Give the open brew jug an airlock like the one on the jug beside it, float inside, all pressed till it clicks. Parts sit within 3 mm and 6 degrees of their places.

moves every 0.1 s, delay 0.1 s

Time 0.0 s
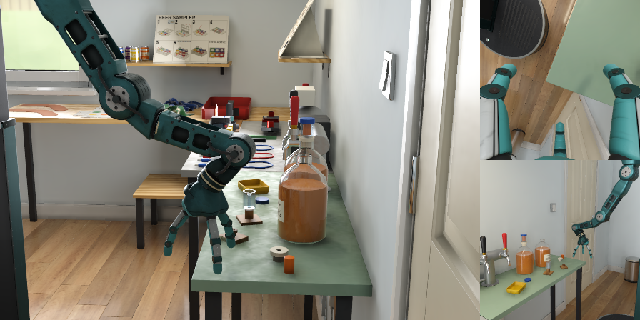C514 R483630572500600500599500484148t500416653i573542653m427542653e441547580

hold
R497502496500503500500t500506500i495497500m505497500
R493505490500508500500t500512500i490494500m510494500
R489508481500515500500i490494500m510494500
R487510472500522500500t500509500i491495500m509495500
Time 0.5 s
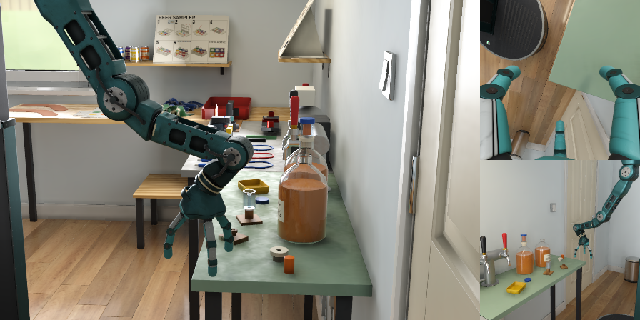C514 R481632569500600500597500476135t500424653i566538653m434538653e440547579

R487507463500527500500t500506500i491495500m509495500
R491502458500530500500t500505500i491495500m509495500
R496496457500531500500t500505500i491495500m509495500
R501490457500531500500t500507500i491495500m509495500
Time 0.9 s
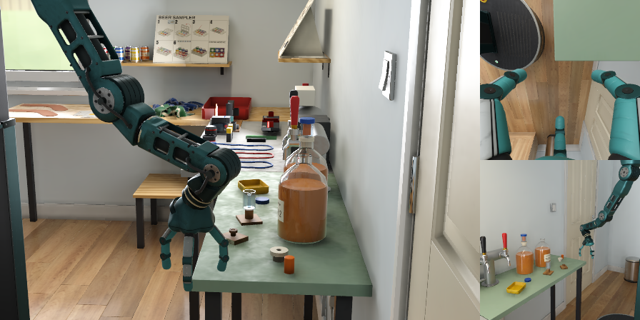C514 R477634556500600500584500446116t500432653i556533653m444533653e438546570

R505484459500530500500t500508500i490495500m509495500
R508479461499531500500t500508500i490494500m510494500
R510475465499531500500t500508500i490494500m510494500
R512472467500531500500t500508500i490494500m510494500
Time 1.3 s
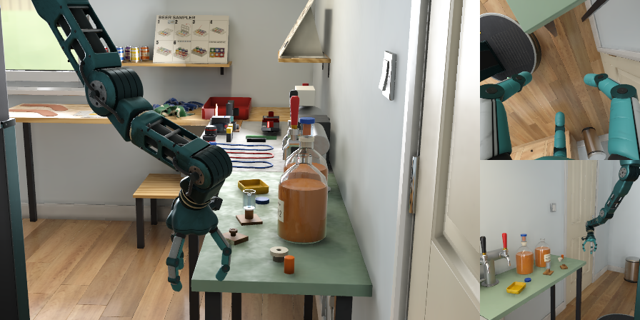C514 R480627538500600500548500412091t500441653i544526653m455526653e440541558

R513469470500530500500t500508500i490494500m510494500
R513467473500530500500t500508500i491495500m509495500
R513465476500531500500t500511500i495497500m505497500
R512463477500531500500t500512500i496498500m504498500
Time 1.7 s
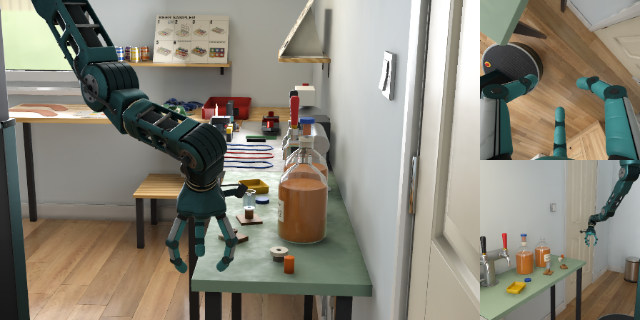C514 R485614526500600500506500400068t500451653i533519653m466519653e439538551

R511462479500531500500t500505499i498499499m502499499
R509462481500531500500t500510497i485491495m515491495
R507461481500531500500t500503500i499500500m501500500
R503460481500531500500t500507499i492496498m508495498
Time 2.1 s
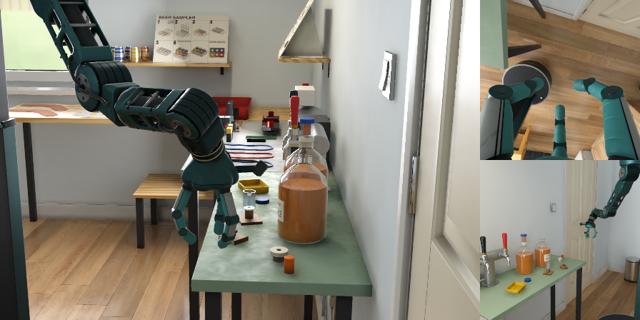C514 R489600518500600500468500405055t500460652i529517652m471517652e437537548

R498461480500531500500t500500501i507504502m493504502
R491463479500531500500
R484468477500525500500
R477474474500517500500
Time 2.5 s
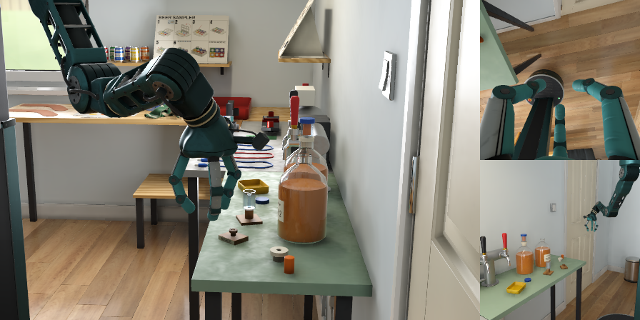C514 R488582509500600500427500431052t500464652i529517652m471517652e434538546

R476482475500509501500
R480490481500504501500
R488496489
R495499496
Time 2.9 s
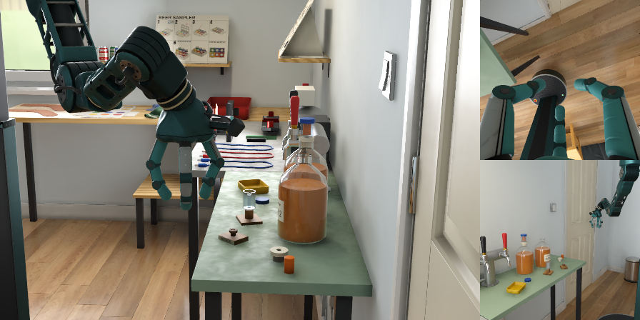C514 R479576499500600500420500441055t500464652i531518652m469518652e430537541

hold
hold
hold
hold
B500500503
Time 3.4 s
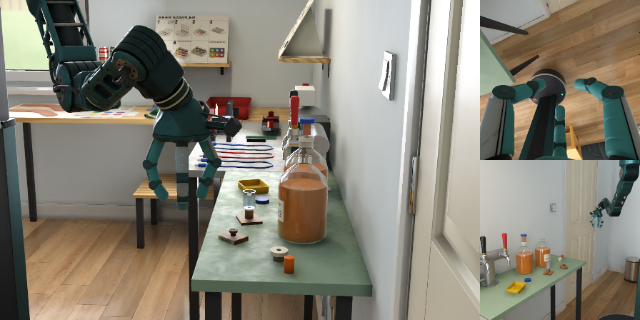C514 R479576499500600500420500440055t500464652i531518652m469518652e429537541

B501500512
B502500524
R501500501 B504500537
B505500548
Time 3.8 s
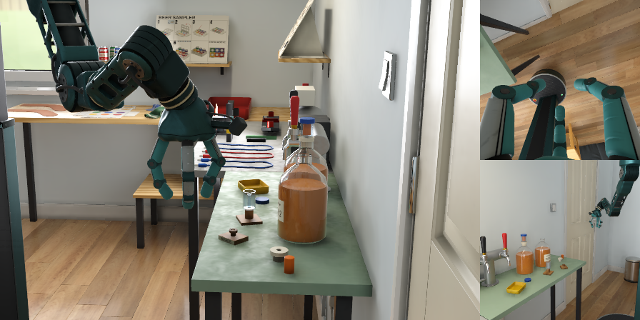C514 R482576502500600500422500438055t500464652i531518652m469518652e431537542

R502500501 B505500558
B506500566
R500500501 B507500573
B507501578
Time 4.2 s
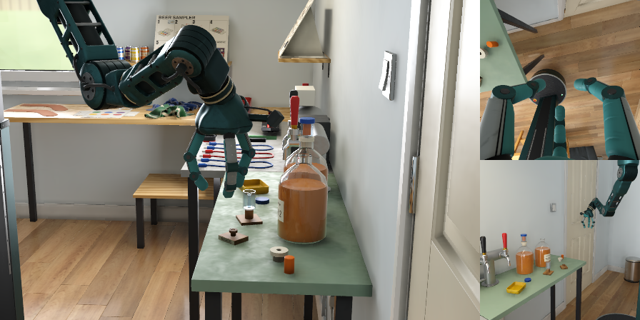C514 R495576516500600500430500428055t500464652i531518652m469518652e440537551

B507501581
R500500501 B508501583
B508501582
B507501579
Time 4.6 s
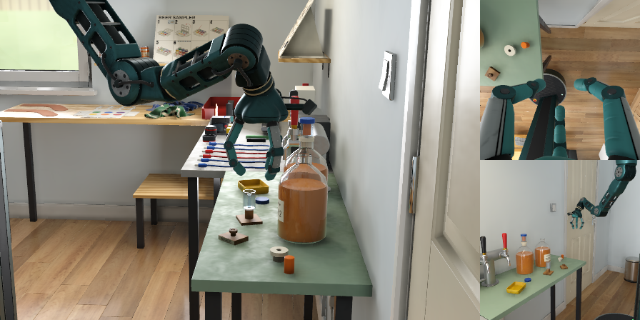C514 R513576548500600500451500413055t500464652i531518652m469518652e451537567

B507501575
B506501568
B505500560
B504500550
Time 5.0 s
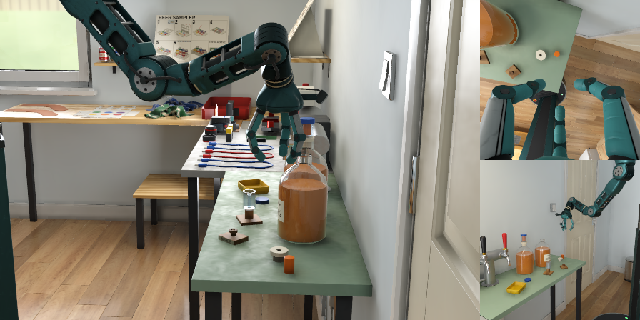C514 R522576575500600500468500405055t500464652i531518652m469518652e458537583

B504500539
R500500499 B503500529
R500500498 B502500516
hold
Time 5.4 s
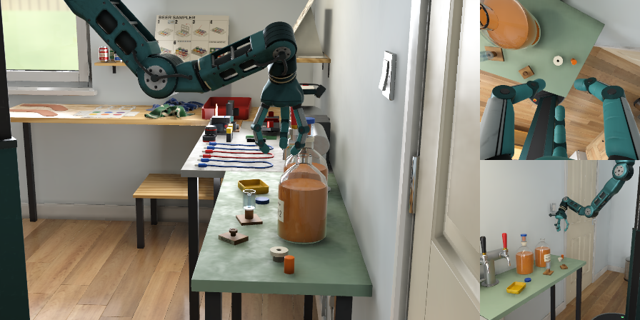C514 R524576596500600500482500402055t500464652i531518652m469518652e460537592

R500499498
hold
hold
hold
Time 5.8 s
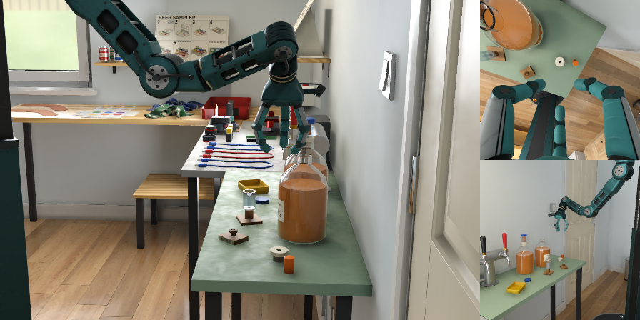C514 R525576597500600500483500401055t500464652i531518652m469518652e460537593

hold
R500501500
R500504500e500504500
R500510500e500510500
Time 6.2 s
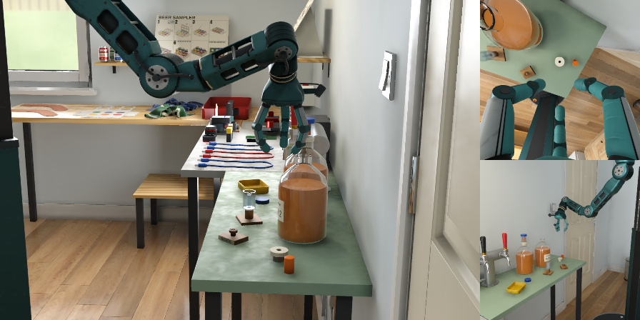C514 R525576597500600500483500401055t500464652i531518652m469518652e460537593

R500516500e500517500
R500520500e500521500
R500524500e499523500
R500527500e499523500
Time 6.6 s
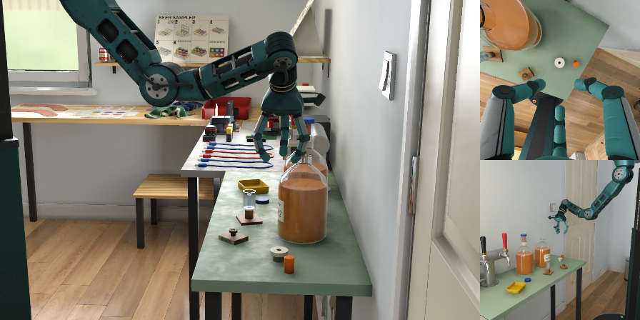C514 R525582597500600500483500401055t500464652i531518652m469518652e460543593

R500527500e499523500
R500524500e499523500
R499522500e500523500
R499522500e500523500
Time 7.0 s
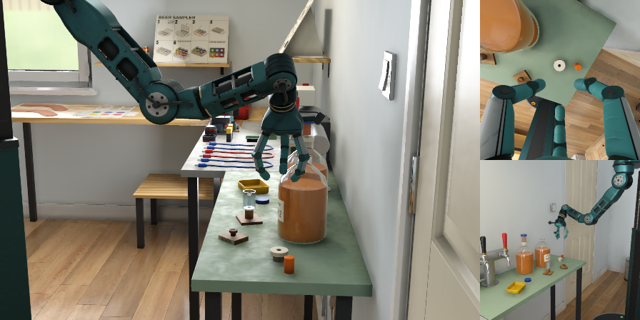C514 R525593597500600500483500401055t500464652i531518652m469518652e460552593

R500522500e500522500
R500521500e500521500
R500521500e500521500
R500520500e500521500
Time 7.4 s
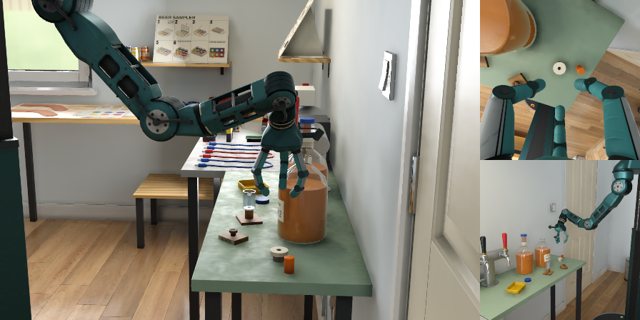C514 R525601597500600500483500401055t500464652i531518652m469518652e460561593

R500521500e500521500
R500520500e500521500
R500521500e500521500
R500520500e500521500
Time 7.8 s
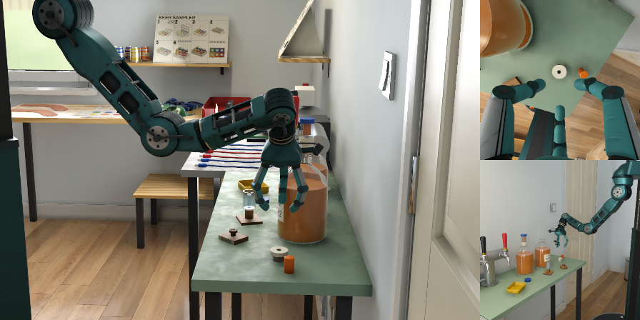C514 R525610597500600500483500401055t500464652i531518652m469518652e460570593

R500521500e500521500
R500521501e500521500
R500521501e500521500
R500521500e500521500
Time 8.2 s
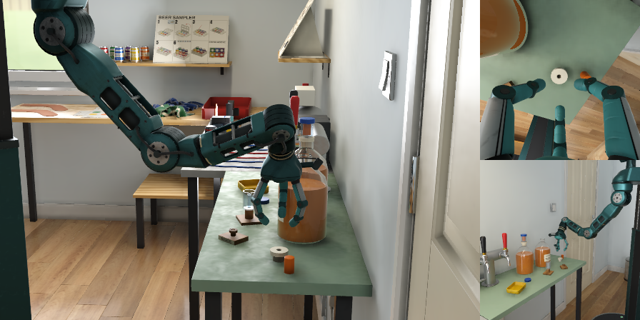C514 R525618597500600500483500401055t500464652i531518652m469518652e460579593

R500519500e500521500
R500516500e501520500
R500510500e501516500
hold
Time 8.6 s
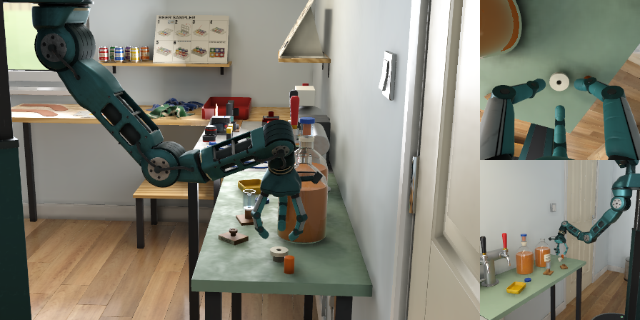C514 R525627597500600500483500401055t500464652i531518652m469518652e460587593

hold
R500500500
hold
hold
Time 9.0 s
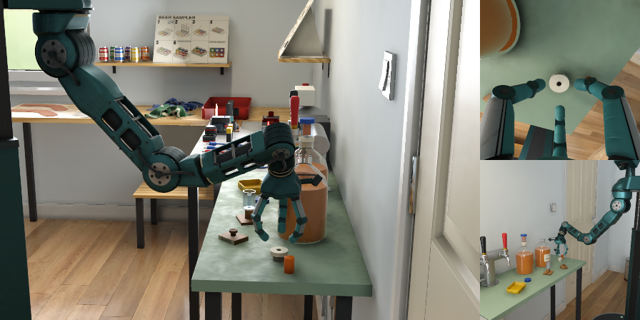C514 R525628597500600500483500401055t500464652i531518652m469518652e460589593

R500507501500505500500
R500514501500508500500
R499519501500507500500
R500520500t500502500i498499500m502499500
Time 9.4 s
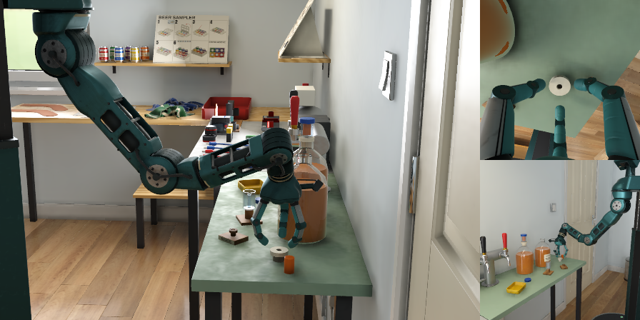C514 R525631597500600500478500403055t500464652i531518652m469518652e459591593

R500517500t500504500i496498500m504498500
R500513500
R500507500t500504500i496498500m504498500
Rt500504500i496498500m504498500
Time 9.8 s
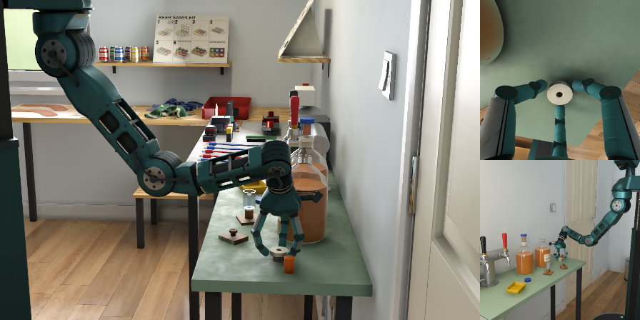C514 R525637597500600500475500403049t500467652i528516652m472516652e457592594

Rt500504500i496498500m504498500
Rt500504500i496498500m504498500
Rt500504500i496498500m504498500
Rt500500501i499499499m501499499
Rt500513495i482490491m518489491
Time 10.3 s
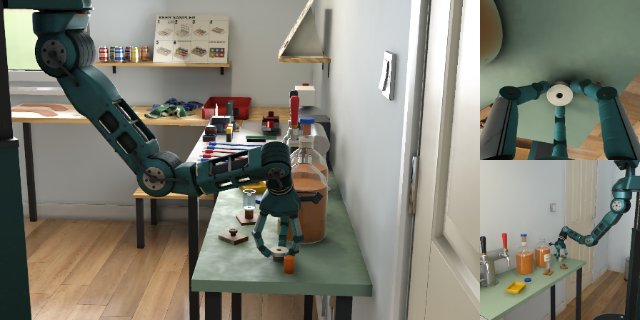C514 R525638597500600500475500403039t500472652i524514653m476514653e457592594

Rt500527486i466481478m534481478
R500499500t500536478i458476466m542476466
R500491501m541476467
R501481501500501500500i460477467
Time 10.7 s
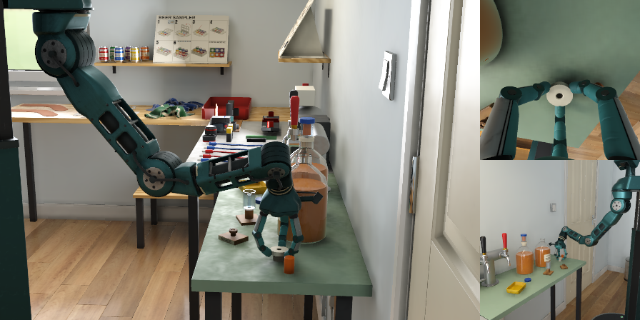C514 R525638597500600500475500403035t500474652i522513651m478513651e457592594

R502468501500504500500
R504459502500506500500t500533480
R509452506500507500500
R514450510500508500500
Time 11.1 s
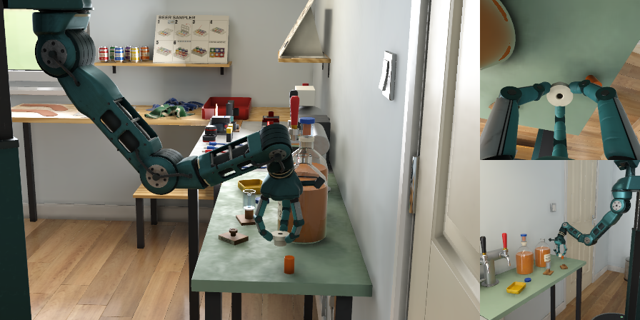C514 R525626598500600500471500404034t500475651i522513651m478513651e459590593

R517451515500508500500
R518454520500508500500
R517456525500508500500
R516457528500508500500
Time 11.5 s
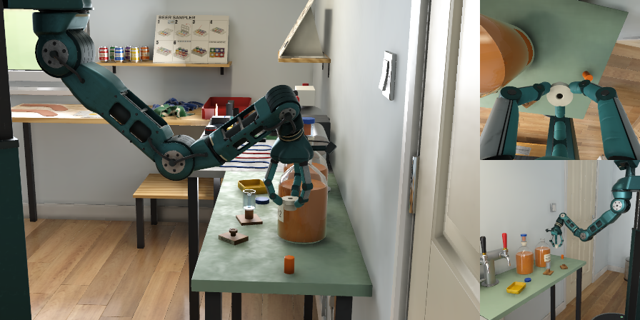C514 R532606603500600500460500408034t500475651i522513651m478513651e468582596

R514458531500508500500
R512460534500508500500
R510463538500508500500
R508467540500507500500
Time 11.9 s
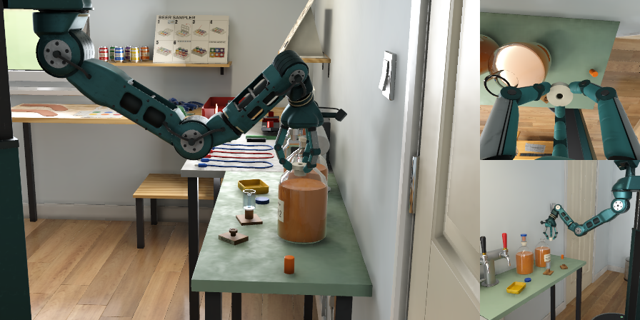C514 R537589616500600500450500414034t500475651i522513651m478513651e476571603

R507477541500505500500
R506489540
R505500531
R503505520
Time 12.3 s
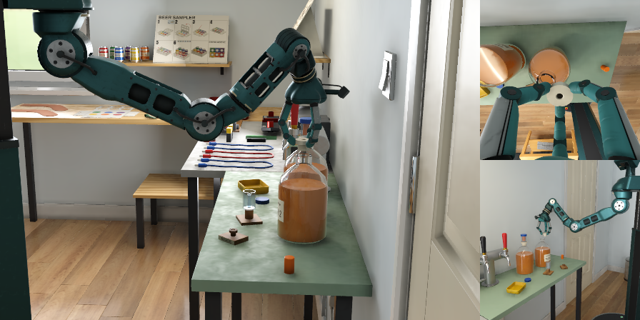C514 R540580631499600500444500417034t500475651i522513651m478513651e480564613

R502505509
hold
hold
hold
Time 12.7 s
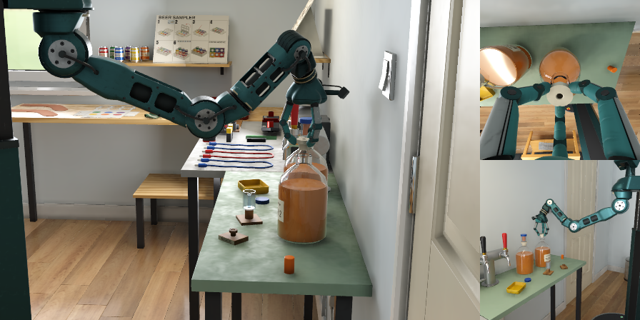C514 R541581638500600500444500417034t500475651i522513651m478513651e480563616

R500502499
R499505500
R499508500
R500509500
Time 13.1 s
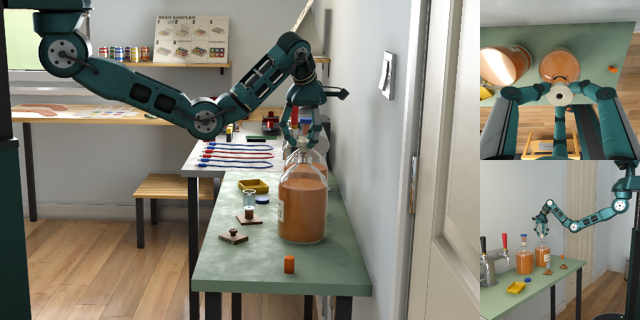C514 R541582638500600500444500417034t500475651i522513651m478513651e480564616

R500509500
R500509500
R500510500
R500510500
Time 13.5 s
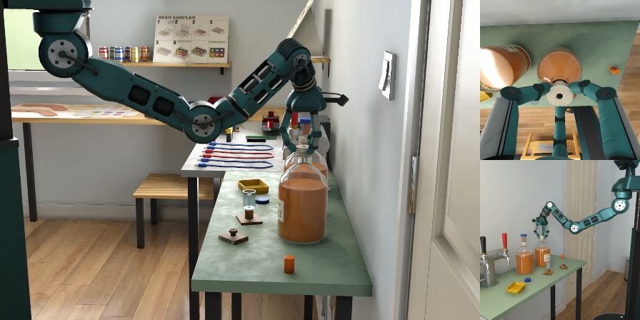C514 R541586638500600500444500417034t500475651i522513651m478513651e478566616

R500510500
R500509500
R500510500
R500514500500500500500
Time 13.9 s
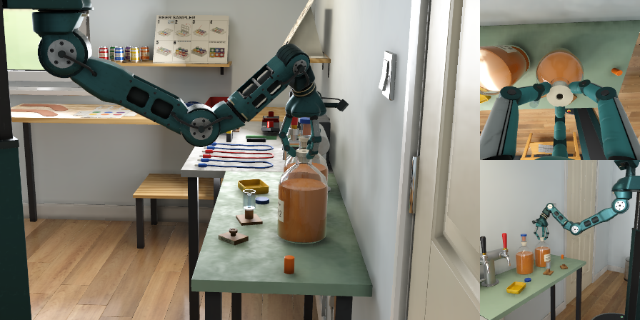C514 R541589638500600500444500417034t500475651i522513651m478513651e477568616

R500516500i460477469
R500517500
R500518500
hold
